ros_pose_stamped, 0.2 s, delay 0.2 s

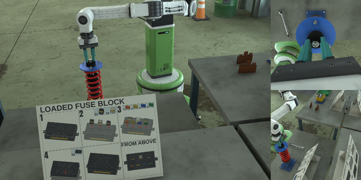R 510 -633 398, 1 0 -100, -1 -100 0, 27. Base. Camera 1956 -813 1079, -82 24 -53, 30 95 -4
pose: {position: {x: 0.5095, y: -0.6333, z: 0.3976}, orientation: {x: -1.000, y: 0.003, z: -0.004, w: 0.001}}
gripper: {position: 0.0270}
base: {forward: 0.0000, left: 0.0000, turn_left: 0.000}

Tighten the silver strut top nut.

pose: {position: {x: 0.5093, y: -0.6331, z: 0.3980}, orientation: {x: -0.984, y: -0.178, z: -0.005, w: -0.002}}
base: {forward: -0.0001, left: 0.0002, turn_left: 0.000}
